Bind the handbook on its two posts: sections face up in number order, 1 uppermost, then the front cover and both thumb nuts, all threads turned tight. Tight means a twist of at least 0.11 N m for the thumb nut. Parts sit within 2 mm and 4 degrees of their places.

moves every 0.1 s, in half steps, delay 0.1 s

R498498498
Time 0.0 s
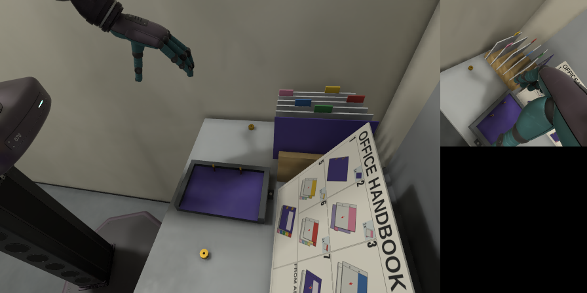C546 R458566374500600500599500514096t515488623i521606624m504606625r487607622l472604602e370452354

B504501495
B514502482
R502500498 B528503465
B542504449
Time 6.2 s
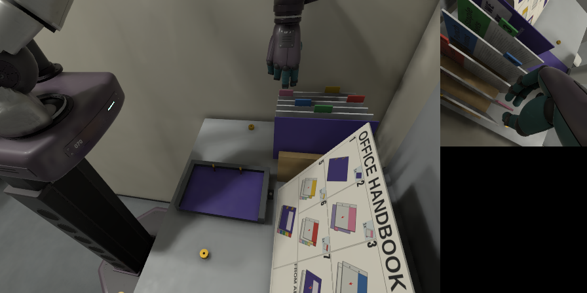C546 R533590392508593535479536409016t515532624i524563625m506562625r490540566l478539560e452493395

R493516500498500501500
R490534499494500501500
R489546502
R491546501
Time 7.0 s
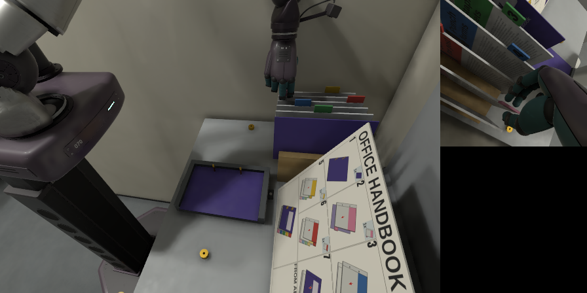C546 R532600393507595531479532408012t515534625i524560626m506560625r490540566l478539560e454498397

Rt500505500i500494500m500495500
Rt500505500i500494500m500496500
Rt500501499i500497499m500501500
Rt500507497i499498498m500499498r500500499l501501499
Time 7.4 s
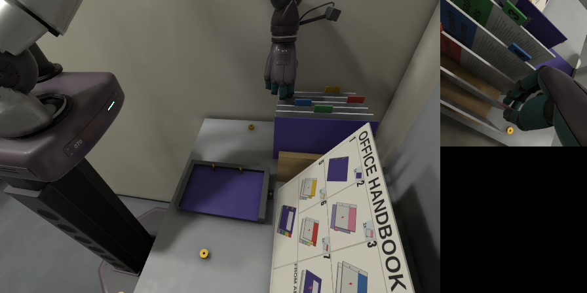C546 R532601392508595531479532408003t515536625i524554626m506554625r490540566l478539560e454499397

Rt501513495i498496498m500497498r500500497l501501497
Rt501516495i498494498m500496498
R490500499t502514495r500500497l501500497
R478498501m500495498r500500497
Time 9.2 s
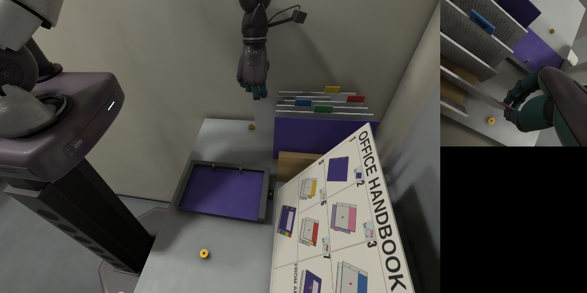C546 R515601396507595531479532408000t515539624i523554625m507554625r490542556l478541551e443491401

R485498506t500504499i500498500m500498500
Rt500499500i500501500m500501500r500499500
Rt500497500i500503500m500503500
Rt500495500i500505500m500505500
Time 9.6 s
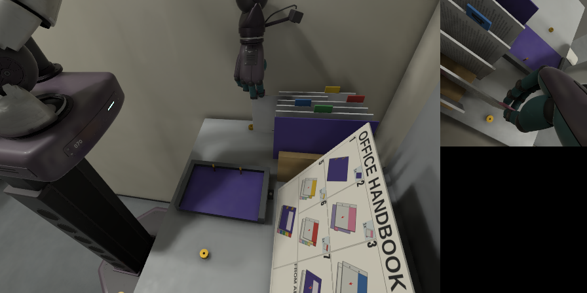C546 R513601397508595531479532408004t515537624i524555626m506555625r490542556l478541551e442490402

Rt500494500i500508500m500508500r500499504l500500503
R496498498t500496500i500505500m500505500l500499503
Rr500499507l501498506
R499500498l500499503
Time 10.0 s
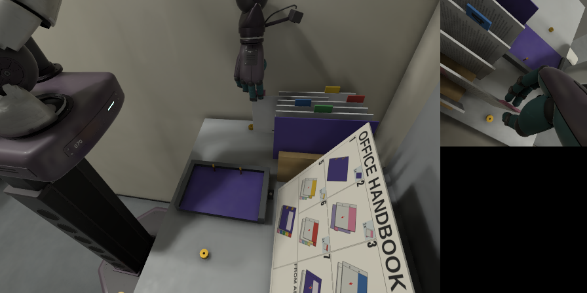C546 R513601397507595531479532408016t515531624i524562625m506562625r490541561l478540555e441490402

R512508497r500500504l500500503
R528516493498500501500r500500502l500500502
R541524490r500500502
R542526489498500501500
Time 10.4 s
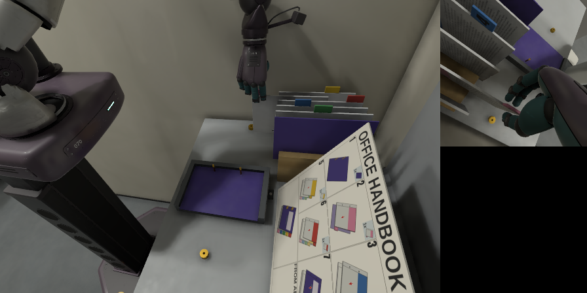C546 R517603396507595531479531407016t515531624i524562625m506562625r490540565l478540558e445493402

R536522491498500501500l501500501
R528516493t500505500i500495500m500496500l501499501
R518510494
R508504493i500494500m500496500e505514504
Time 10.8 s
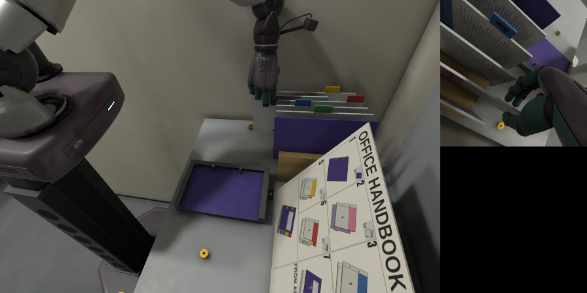C546 R522606395506595530479531407012t515533624i524560626m506560625r490540566l479539559e449497401

Rt500504500i500494500m500496500
Rt500504500i500494500m500496500
Rt500504500i500495499m500496500
Rt500499500i499499499m500495500
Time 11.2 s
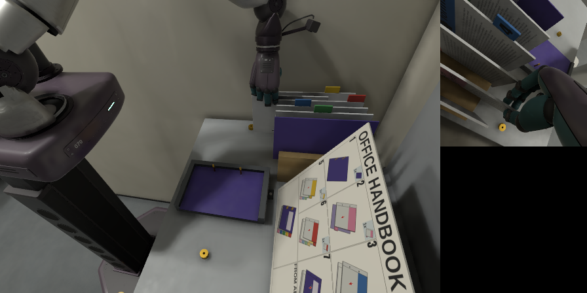C546 R523607394507595530479531407003t515537625i524554626m506555625r490540566l479539559e449499402

Rt500504499i499496499m500499500
Rt501511496i498494498m499498498r500500498l500501499
Rt501518494i498491497m499496497r500500497l500500497
Rt502518494m499494497
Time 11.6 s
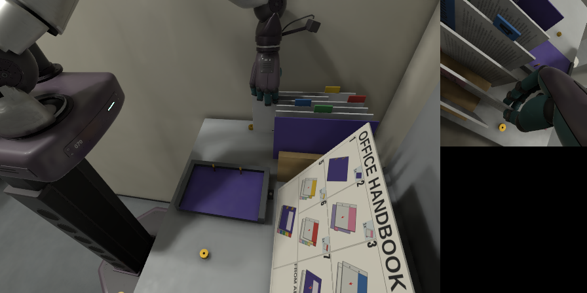C546 R523607394507595530479531407002t515537625i524553626m506554625r490540565l479539558e449499402

Ri498491496r500500497l501500497
Rr500500497
Rr500500497l501501498
R497496499t501516494r500500497l500500498
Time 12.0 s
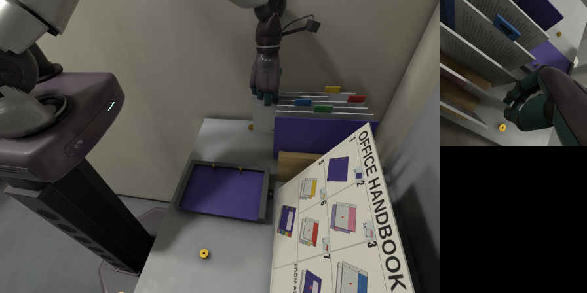C546 R523607394507595530479530407000t515538624i524553626m506553625r490540561l479539555e449499402

R487476501
R471448505r500501497l500500498
R439428510
R408424517
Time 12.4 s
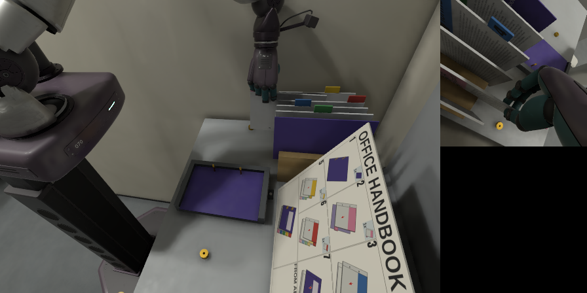C546 R519601395507595530479531407000t515538624i524553626m506553625r490541558l479540552e445494402

R380436521r499501499l500501499
R365450523
R359464517503500501500
R358474506506500503500m500494497r500501499l500501499
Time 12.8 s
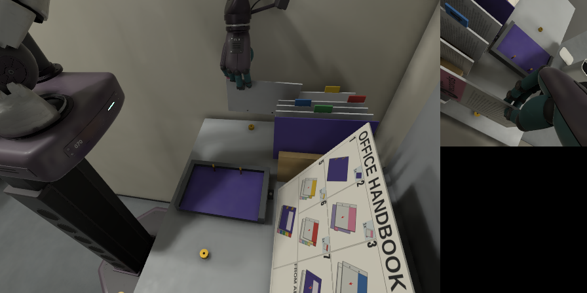C546 R502593399507595530479531407000t515539624i524553626m506553625r490542557l479541551e433484402

R371484478516502507500
R390492446528504512500
R418498416539504515500
R442504397546504515500
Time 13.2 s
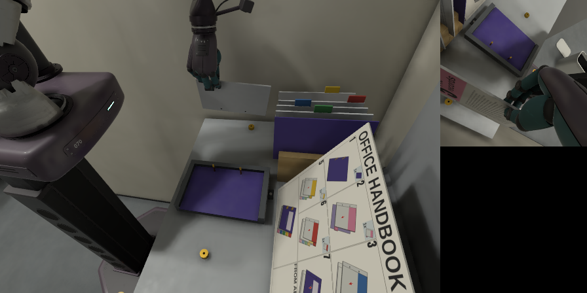C546 R481590394503591542476541412000t515539624i524553626m506553625r490542556l478541551e421469391

R460508387548504511500
R467510383550504506500
R471514383549504501500
R473520382548504495500e570490394
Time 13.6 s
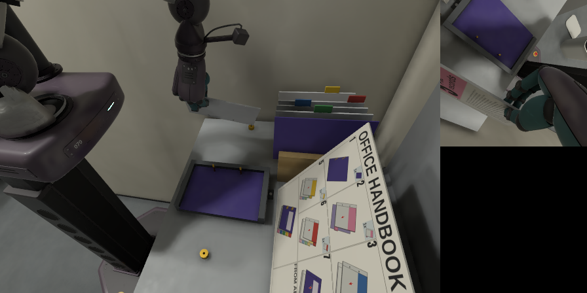C546 R475592376500576565471562427000t515539624i524553626m506553625r490542556l478541551e430462372

R475526382548504491500e579502394
R475530382547506484500e587516387
R477534381546508480500e592530372
R478536383543508475500e591544359
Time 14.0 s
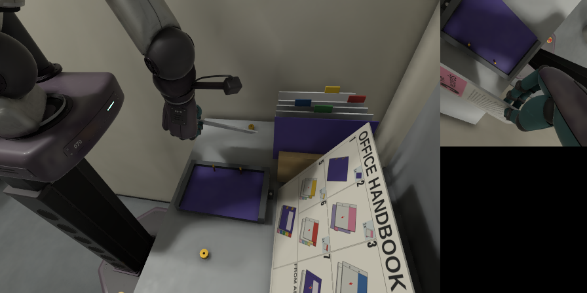C546 R472595361505559581473579445000t515539624i524553626m506553625r490542556l478541551e440462360

R478542383541510471500e588558345
R479544388539512468500e579572334
R479548388535514465500
R481548391533514465500
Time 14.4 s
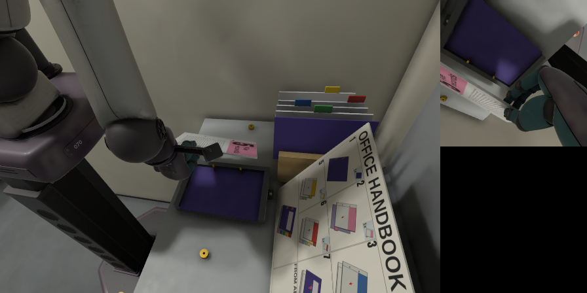C546 R469602341519534592485594469000t515539624i524553626m506553625r490542556l478541551e457474329

R484538417525512472500
R490522450
hold
hold
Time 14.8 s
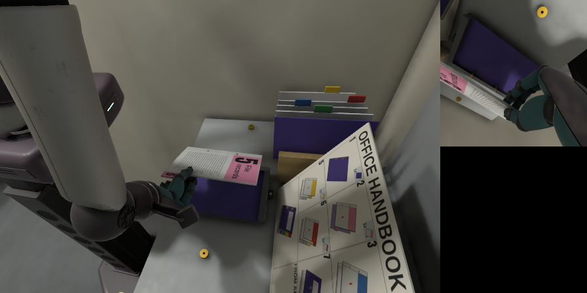C546 R467606330527521594495598480000t515539624i524553626m506553625r490542556l478541551e460484311

R498500501499500498500
hold
hold
hold
hold
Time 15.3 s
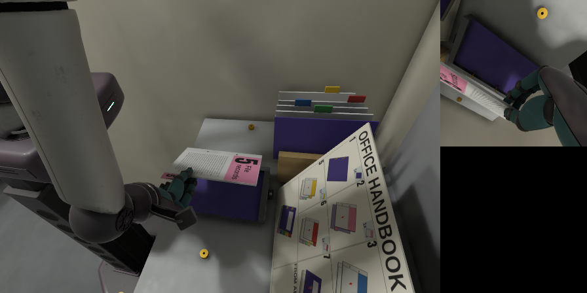C546 R467607330527521594496598479000t515539624i524553626m506553625r490542556l478541551e460484311

hold
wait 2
R498524501501500497500
R498548501501502495500
R498568501500502493500
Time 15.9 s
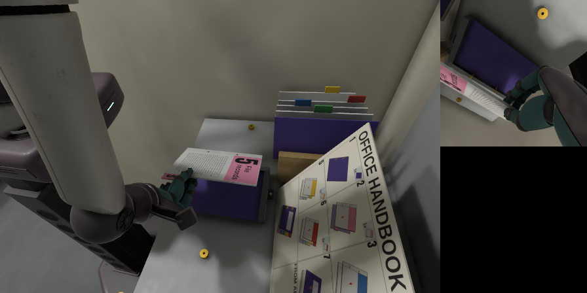C546 R467608330528521594496598479000t515539624i524553626m506553625r490542556l478541551e460484311

R498570501500502493500
R497558499e522560466
R497542499e516544479
R497528499499500498500e514528492
